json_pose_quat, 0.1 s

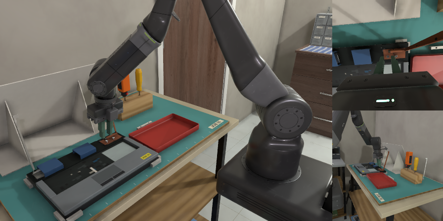R 543 241 881, 17 0 -99, 0 -100 0, 19. Base. Camera -119 666 1325, 60 -67 -43, -75 -67 -1
{"arm": {"position": [0.543, 0.241, 0.881], "rotation": [0.002, 0.996, 0.001, 0.086], "gripper": 0.019}, "base": [0.000, 0.000, 0.000]}

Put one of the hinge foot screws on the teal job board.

{"arm": {"position": [0.543, 0.242, 0.874], "rotation": [0.000, 0.996, 0.001, 0.087]}}
